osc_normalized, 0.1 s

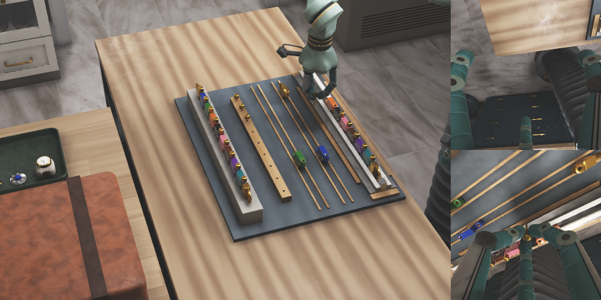R 394 -395 996, 1 0 -100, -99 -13 -1, 7, tips 0 -10 146, 11 6 146, -11 6 146. L 520 153 1175, 0 0 -100, 0 -100 0, 142, tips 0 82 147, 71 -41 147, -71 -41 147. Base. Camera 1487 592 2136, -46 -57 -67, -77 64 -2

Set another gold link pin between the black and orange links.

[-0.066, 0.026, 0.002, 0.000, 0.000, 0.000, 1.00, 0.000, 0.000, 0.000, 0.000, 0.000, 0.000, 0.000, 0.000, 0.000, 0.000, 0.000, 0.000, 0.000, 0.000, 0.000, -1.00, 0.000, 0.000, 0.000, 0.000, 0.000, 0.000, 0.000, 0.000, 0.000, 0.000, 0.000, 0.000]
